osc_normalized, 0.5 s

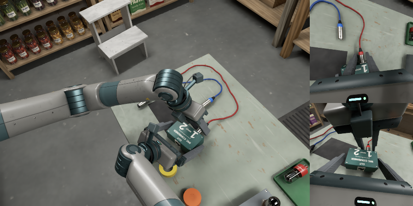R 667 148 27, 77 23 -60, 28 -96 0, 128. L 732 142 32, 32 -19 -93, 26 -92 28, 35. Camera 474 -191 770, 19 56 -81, 88 -46 -12

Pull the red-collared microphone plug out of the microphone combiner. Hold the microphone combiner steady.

[-0.002, 0.002, -0.005, -0.006, 0.005, -0.006, -0.55, 0.000, 0.000, 0.000, 0.011, 0.005, 0.001, 1.00]
